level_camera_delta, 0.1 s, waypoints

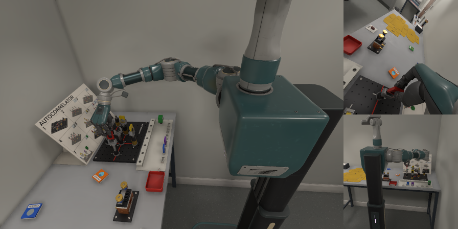R -332 533 637, 0 100 3, -23 3 -97, 3, tips 14 34 125, 24 51 126, 6 54 125, -10 43 56, -22 42 51. Base. Camera 698, -3 57 82, 100 5 0

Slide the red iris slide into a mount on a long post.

R500506500500500500497t503514495i499496498m499495497r500500500l501500501 B500500500
